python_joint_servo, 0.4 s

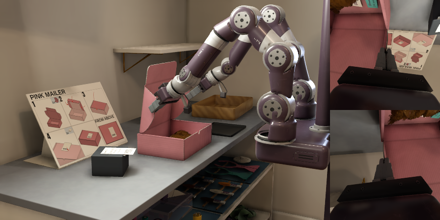R joints 0 17 1 129 -24 -19 14, 536 -156 1001, 77 14 -63, -21 98 -4, 2. L joints 1 -2 35 109 -40 -17 28, 538 156 999, 77 -17 -61, 24 97 3, 6. Torso joints 630. Base. Camera -263 1520 1303, 47 -86 -19, -88 -48 0
right.servo_j([-0.008, 0.288, 0.011, 2.256, -0.418, -0.329, 0.242])
right.gripper.move(0.002)
left.servo_j([0.017, -0.038, 0.611, 1.895, -0.693, -0.290, 0.492])
left.gripper.move(0.006)
torso.move(0.630)
base.move(0.000, 0.000, 0.000)

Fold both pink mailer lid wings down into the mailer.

right.servo_j([-0.182, 0.341, 0.014, 2.405, 0.284, -0.651, -0.163])
right.gripper.move(0.000)
left.servo_j([-0.157, -0.302, 1.054, 1.764, 0.274, -0.424, -0.186])
left.gripper.move(0.000)
torso.move(0.634)
base.move(0.000, 0.000, 0.001)
